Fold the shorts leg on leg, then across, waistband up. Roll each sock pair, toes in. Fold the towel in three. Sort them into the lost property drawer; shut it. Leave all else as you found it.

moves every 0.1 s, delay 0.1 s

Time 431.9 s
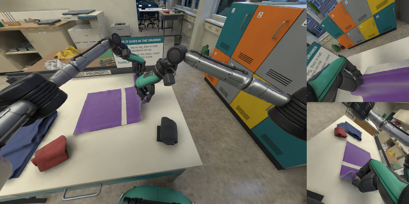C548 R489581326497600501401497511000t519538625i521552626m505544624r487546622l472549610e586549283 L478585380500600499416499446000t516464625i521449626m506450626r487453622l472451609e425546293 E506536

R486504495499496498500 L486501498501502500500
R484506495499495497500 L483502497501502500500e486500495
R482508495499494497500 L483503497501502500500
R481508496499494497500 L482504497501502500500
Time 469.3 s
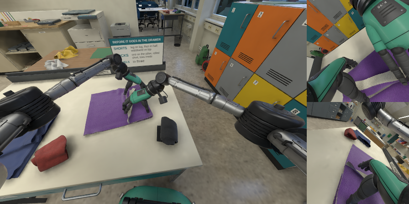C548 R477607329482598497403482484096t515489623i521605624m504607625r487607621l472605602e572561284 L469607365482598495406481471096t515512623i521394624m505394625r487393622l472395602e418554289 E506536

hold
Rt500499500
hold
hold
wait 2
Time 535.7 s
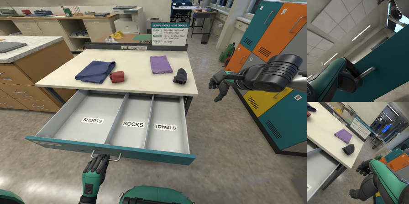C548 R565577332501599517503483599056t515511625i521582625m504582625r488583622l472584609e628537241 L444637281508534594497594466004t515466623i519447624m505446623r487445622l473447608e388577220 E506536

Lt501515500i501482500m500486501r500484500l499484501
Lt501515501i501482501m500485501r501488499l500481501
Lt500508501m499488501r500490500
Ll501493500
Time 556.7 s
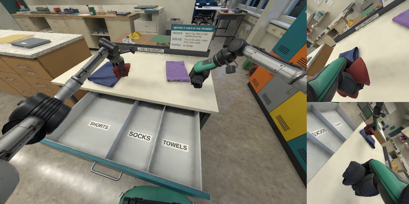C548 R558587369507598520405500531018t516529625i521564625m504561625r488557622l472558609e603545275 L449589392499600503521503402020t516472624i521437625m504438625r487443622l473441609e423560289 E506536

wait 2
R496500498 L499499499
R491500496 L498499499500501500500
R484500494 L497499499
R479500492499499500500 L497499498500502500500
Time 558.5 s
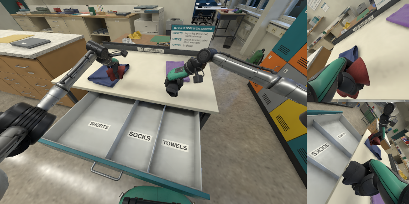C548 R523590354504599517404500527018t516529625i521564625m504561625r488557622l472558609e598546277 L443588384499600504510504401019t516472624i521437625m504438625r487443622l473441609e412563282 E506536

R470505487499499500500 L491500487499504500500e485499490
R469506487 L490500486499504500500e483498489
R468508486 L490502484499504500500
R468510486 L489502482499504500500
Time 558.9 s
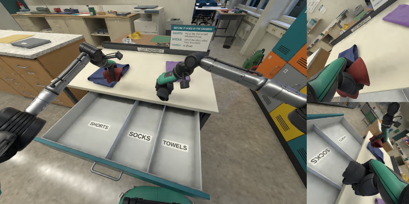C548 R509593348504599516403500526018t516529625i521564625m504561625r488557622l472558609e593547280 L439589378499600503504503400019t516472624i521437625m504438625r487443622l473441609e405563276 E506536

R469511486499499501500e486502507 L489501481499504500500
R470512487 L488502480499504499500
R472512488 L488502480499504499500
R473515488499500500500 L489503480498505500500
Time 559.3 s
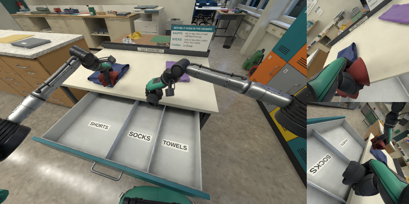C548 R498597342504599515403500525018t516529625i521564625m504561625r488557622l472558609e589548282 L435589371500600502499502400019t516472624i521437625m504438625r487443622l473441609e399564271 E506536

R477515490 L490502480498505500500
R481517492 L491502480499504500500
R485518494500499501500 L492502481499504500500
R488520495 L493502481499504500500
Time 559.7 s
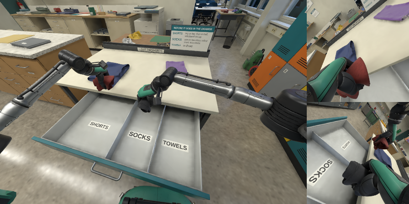C548 R488605338504599514403500525018t516529625i521564625m504561625r488557622l472558609e582553284 L430591361500600501492501400019t516472624i521437625m504438625r487443622l473441609e391562262 E506536

R491525496500500500500 L494502481499504500500
R491529496e491510501 L494502481500504500500
R492532497e491511500 L494502482500504499500
R494533497 L494502483500503499500
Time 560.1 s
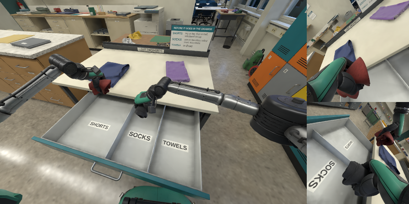C548 R483615336503599513403500525018t516529625i521564625m504561625r488557622l472558609e578557284 L428592353499600501486500401019t516472624i521437625m504438625r487443622l473441609e385559254 E506536

R497533499 L495501484500503500500
R499533499 L497502485499503500500
R500531501 L498502487499503500500
R501530503 L500502489
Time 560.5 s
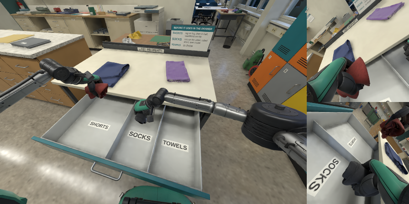C548 R482629335503599513403500525018t516529625i521564625m504561625r488557622l472558609e574564283 L426593347500600500482500402019t516472624i521437625m504438625r487443622l473441609e382554248 E506536

R501528504 L500501491500502500500
R501524503 L501500492
R501518503 L501500494500501500500
R500512503
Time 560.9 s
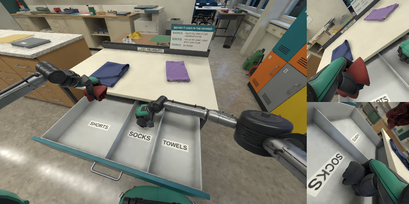C548 R482639337503599513403500525018t516529625i521564625m504561625r488557622l472558609e571568281 L426593344500600500479500402019t516472624i521437625m504438625r487443622l473441609e380552246 E506536

R501506502 L500499499
L500499499
hold
hold
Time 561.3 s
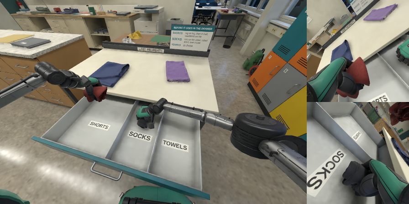C548 R483643338503599513403500525018t516529625i521564625m504561625r488557622l472558609e570569281 L427593343500600500479500402019t516472624i521437625m504438625r487443622l473441609e380551245 E506536

hold
R500500500
R500501500
R500503500
R500503500
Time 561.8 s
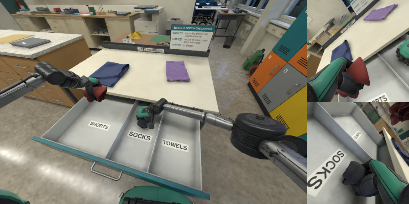C548 R483644338503599513403500525018t516529625i521564625m504561625r488557622l472558609e570570281 L427593343500600500479500402019t516472624i521437625m504438625r487443622l473441609e380551245 E506536

R499503500
R500503500e498498501
R500503500
R500503500
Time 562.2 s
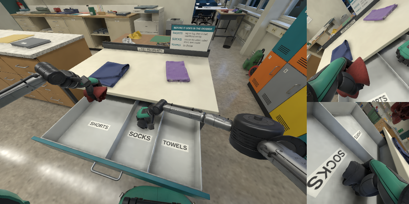C548 R482645338503599514403500525018t516529625i521564625m504561625r488557622l472558609e569570281 L427593343500600500479500402019t516472624i521437625m504438625r487443622l473441609e380551245 E506536

R500504499
R500500500
hold
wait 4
R501499499
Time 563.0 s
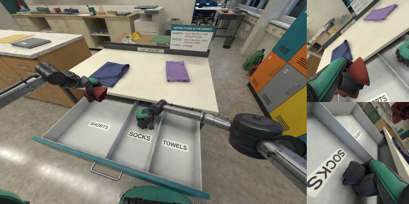C548 R482645338503599514403500525018t516529625i521564625m504561625r488557622l472558609e569570281 L427593343500600500479500402019t516472624i521437625m504438625r487443622l473441609e380551245 E506536

Rt499497501i500505502m499505502r499507501l499506501
Rt499480502i500522503m499523503r499526503l498521501
Rt500467500i500532501m500536501r500541501l499534498
R500500500t500467498i500533498m500535498r501532499l500534494
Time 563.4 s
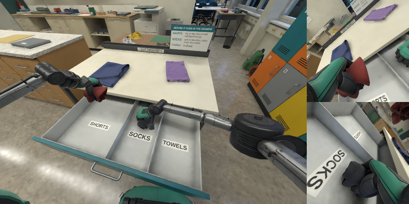C548 R482645338503599514403500525059t515510627i521585629m504583628r487582625l470580611e569570281 L427593343500600500479500402019t516472624i521437625m504438625r487443622l473441609e380551245 E506536

Ri500523495r501518498l502521493
Ri500509497r500510498l502510495
Ri500503499r500507498
hold
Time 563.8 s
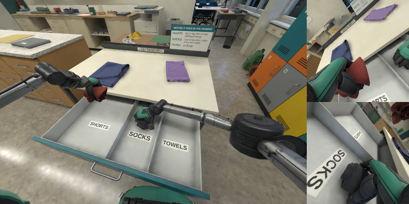C548 R482645338503599513403500525096t515490624i521605624m504604626r487604622l472601604e569570281 L427593343500600500479500402019t516472624i521437625m504438625r487443622l473441609e380551245 E506536

Ri500499501
hold
hold
hold
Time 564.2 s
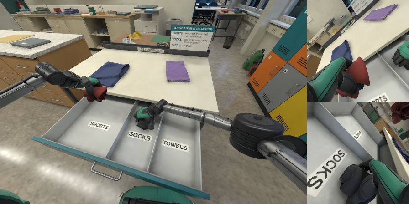C548 R482645338503599513403500525096t515490623i521602625m504604626r487605621l472601604e569569281 L427593343500600500479500402019t516472624i521437625m504438625r487443622l473441609e380551245 E506536

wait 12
R500497500
R500493499500499499500
R500488499
R500485499
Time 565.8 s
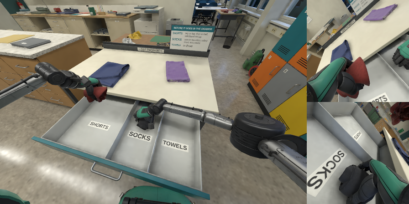C548 R482642338504599514403501524096t515490623i521602625m504604626r487605621l472601604e570568281 L427593343500600500479500402019t516472624i521437625m504438625r487443622l473441609e380551245 E506536

R500481500
R500479500
R500478499
R500478499
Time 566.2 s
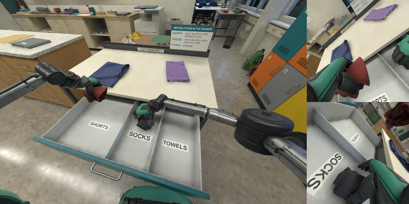C548 R482634337504599514403501524096t515490623i521602625m504604626r487605621l472601604e572565282 L427593343500600500479500402019t516472624i521437625m504438625r487443622l473441609e380551245 E506536

R501478499
R501478499499500500500
R501477499e506487503
R501478499
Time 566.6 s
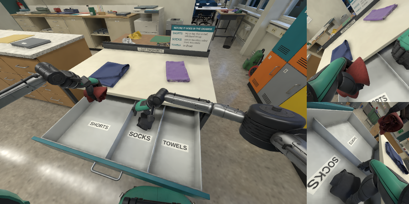C548 R483625337504599513403501524096t515490623i521602625m504604626r487605621l472601604e575561283 L427593343500600500479500402019t516472624i521437625m504438625r487443622l473441609e380551245 E506536

R501481499
R501483499
R501487499
R500490499
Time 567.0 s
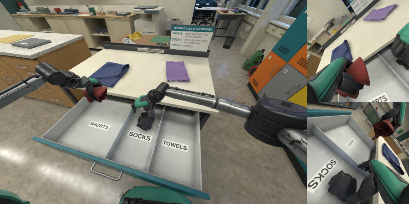C548 R483618337504599513403501524096t515490623i521602625m504604626r487605621l472601604e577558284 L427593343500600500479500402019t516472624i521437625m504438625r487443622l473441609e380552245 E506536

hold
hold
hold
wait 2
R503495500500501500500t500509501i500497500m500495500r500494500l500495502
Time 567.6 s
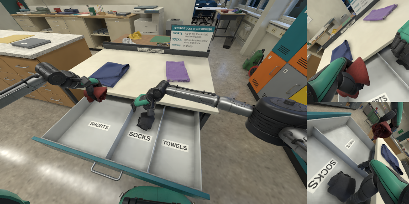C548 R483617337504599513403501524096t515490623i521602625m504604626r487605621l472601604e577557284 L427593343500600500479500402019t516472624i521437625m504438625r487443622l473441609e380551245 E506536

R507490499500502501500t500515501i500491500m500489500r500488500l500490504
R512484500500504501500t500514501i500492500m500489500r500487500l500489504 L501499499
R515480500500505501500t500511500i500494499m500489500r500488500 L502500497500501500500
R518476501499506502500t500505500i500493499m500494500r500494500l499498500 L503500496
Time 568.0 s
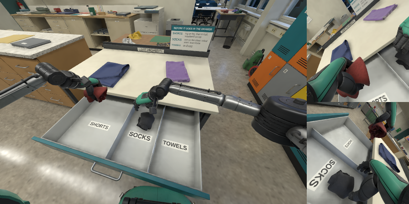C548 R487612337503599513404500529071t515506625i521592626m504591626r487590621l473586610e582555283 L427593342500600500479500402019t516472624i521437625m504438625r487443622l473441609e380551245 E506536

R521475502499506502500t500503500i500492500m500495500r500495500l499501499 L503500495
R523475504499507502500i500497500m500496500r500497500l499502499e521487494 L504501494500501500500
R524478504499507502500t500503500m500499500e520487494 L505501492
R524482505499508502500t501513499i500496499m500497499 L506501491
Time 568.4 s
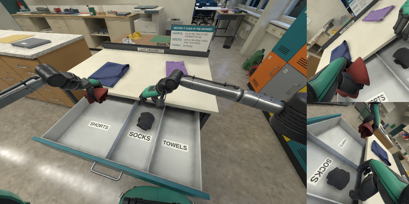C548 R497602338501599511408497538062t515509625i521586626m504586626r488585621l473583611e591550281 L429594340500600500477500403019t516472624i521437625m504438625r487443622l473441609e379550244 E506536

R524484507500509502500t500501500i500501500m500499500 L507501491
R526486509500510502500t500496500i500499500m500499500 L510503488
R528488510500511502500 L514505484
R530490513500512502500 L519506480
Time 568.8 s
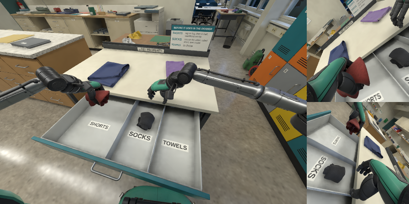C548 R507596342500599511414494551059t515510624i521584626m504585625r488585621l473583611e598548277 L433595335500600500477500403019t516472624i521437625m504438625r487443622l473441609e378547242 E506536

R531490515500513502500 L522507478
R531491518500513502500 L525509476
R530492519500512502500 L527511475
R527494521500512502500 L527512475499501499500
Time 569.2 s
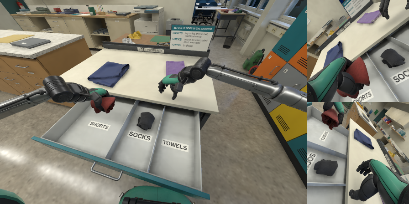C548 R518592348499599511423492564060t515509624i520584626m504585625r488585621l473583611e602547274 L442598327500600501478500403019t516472624i521437625m504438625r487443622l473441609e378547241 E506536

R525495522500513502500e503495498 L527512475
R520497522500513502500e500495500 L526512477
R517498522501513502500 L525512478
R514500523501513502500 L525514479
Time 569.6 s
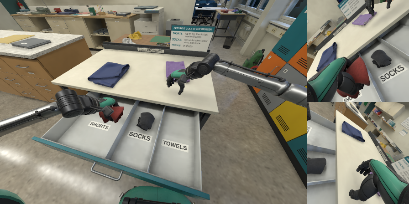C548 R528591359497599511438489578060t515509624i520584626m504585625r488585621l473583611e603546274 L454604317500600500477500403019t516472624i521437625m504438625r487443622l473441609e379554242 E506536

R514500524501514502500 L525515479
R513500525500514502500 L526516480
R512500525500514502500 L526518479
R511500526501514502500 L524519481
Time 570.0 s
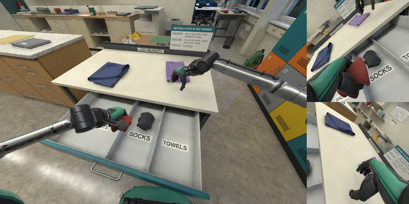C548 R533591370496599512455488589060t515509624i520584626m504585625r488585621l473583611e600547276 L465611309501600500477500403019t516472624i521437625m504438625r487443622l473441609e384565243 E506536

R510499527501514501500 L521519483
R509500528501514501500 L515520486500500501500
R507500529501513501500e480496513 L511522489
R507501530501513501500 L507523492
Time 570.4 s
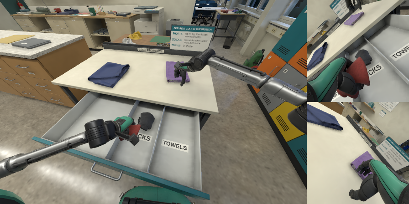C548 R537591381496599513474487596060t515509624i520584626m504585625r488585621l473583611e592546281 L472620303500600500477500403019t516472624i521437625m504438625r487443622l473441609e388574243 E506536

R506502531501513500500 L505523493
R505504532501512500500 L503524495
R505506532501512500500 L502526495
R505506529501510499500 L501525497
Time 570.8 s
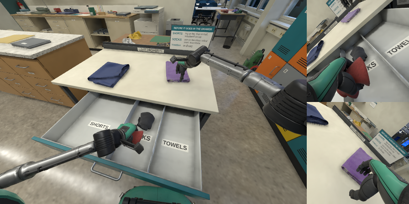C548 R539593395498599513491486599060t515509624i520584626m504585625r488585621l473583611e578546287 L473630301500600500477500403019t516472624i521437625m504438625r487443622l473441609e390578240 E506536

R504506527501508499500 L501524498
R502504523501506499500 L500523500e502504498
R501504513 L500523499
R500502505501502499500 L500518500
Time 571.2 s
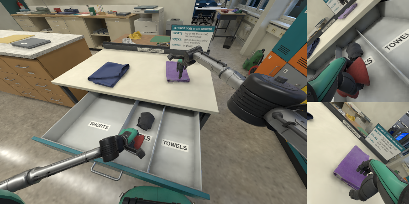C548 R540595403499599514500486599060t515509624i520584626m504585625r488585621l473583611e557544289 L474640301500600500477500403019t516472624i521437625m504438625r487443622l473441609e392580239 E506536

L501510499
R500499500500500500500
hold
hold
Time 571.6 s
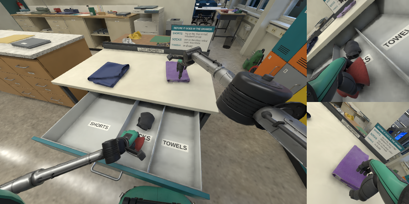C548 R540596404500599514501486599060t515509624i520584626m504585625r488585621l473583611e554543289 L474642300500600500477500403019t516472624i521437625m504438625r487443622l473441609e392581238 E506536

hold
hold
L500500500
L500502500
L500503500
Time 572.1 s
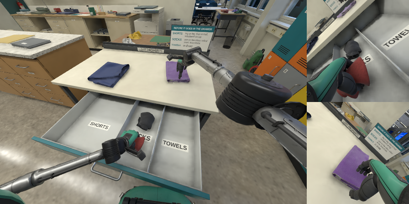C548 R540596404500599514500486599060t515509624i520584626m504585625r488585621l473583611e554543289 L474643301500600500477500403019t516472624i521437625m504438625r487443622l473441609e392581238 E506536

L500503500
L500502500
L500502499
L500502499
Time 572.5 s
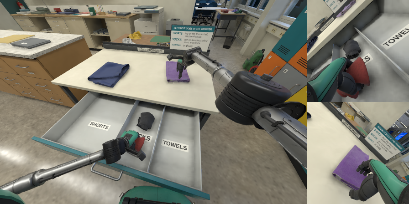C548 R540596404500599514500486599060t515509624i520584626m504585625r488585621l473583611e553543289 L474644301500600500477500403019t516472624i521437625m504438625r487443622l473441609e393581238 E506536

L500503500
hold
hold
hold
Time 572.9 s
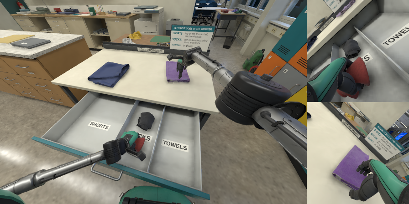C548 R540596404500599514500486599060t515509624i520584626m504585625r488585621l473583611e553543289 L474645301500600500477500403019t516472624i521437625m504438625r487443622l473441609e393582238 E506536

L500501500t499501501i500499501m500498501r500498500l499498500
L500503500t499513502i500486503m500485502r499483503l498485502
L500503499t499528501i500472502m500470502r500467502l498466498
Lt500533498i500463498m500467500r501463500l500463494
Lt500525497i500468495m500474498r501475498l501479495
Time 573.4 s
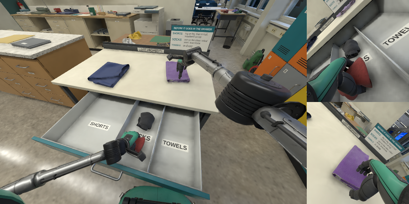C548 R540595404500599514500486599060t515509624i520584626m504585625r488585621l473583611e553543290 L474645301500600500477500403073t515498626i521409628m504411627r487411625l470409608e393582238 E506536

Lm500477496r500485497l502490495
Li500497499m500483496r500492498l501495497
L500500500i500501500
Lm500503501
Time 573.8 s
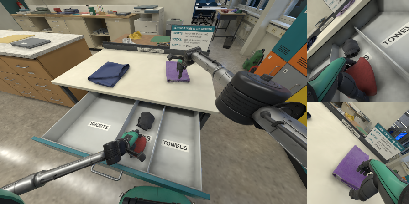C548 R540596404500599514500486599060t515509624i520584626m504585625r488585621l473583611e553543289 L474646300500600500477500403096t515511623i521396625m504387623r487396622l473401605e393582238 E506536

Lm500508502
hold
Lm500504501
Li501495498
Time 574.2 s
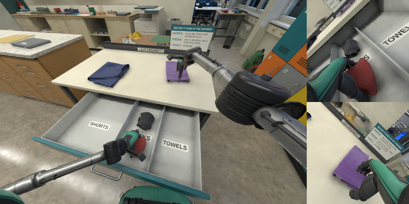C548 R540596404500599514500486599060t515509624i520584626m504585625r488585621l473583611e553543289 L474646301500600500477500403096t515511623i521400626m504395625r488395622l472400605e393582238 E506536

Li501494498
hold
Li500496499
Li500498499
Li500499500
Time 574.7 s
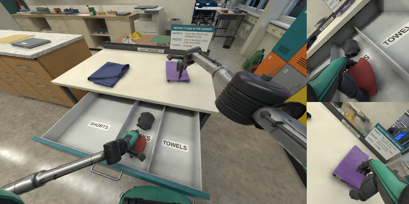C548 R540596404500599514500486599060t515509624i520584626m504585625r488585621l473583611e553543289 L474646301500600500477500403096t515511623i521396625m504395625r488395622l472400605e393582238 E506536

hold
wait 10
L500495500
L500490500
L500483500
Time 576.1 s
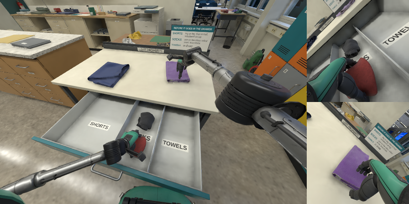C548 R540596404500599514500486599060t515509624i520584626m504585625r488585621l473583611e553543289 L474645300500600500477500403096t515511623i521395625m504396625r488395622l472400605e393581238 E506536

L500478500
L500474501
L500471502
L499468502500501500500
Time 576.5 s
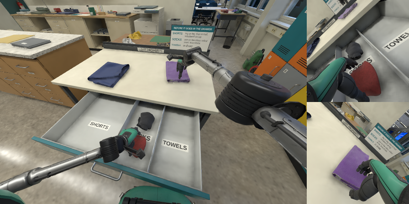C548 R540596404500599514500486599060t515509624i520584626m504585625r488585621l473583611e553543289 L474635301500600500477500403096t515511623i521395625m504396625r488395622l472400605e391579239 E506536

L498467503
L497468504
L496470504e494487509
L496471506
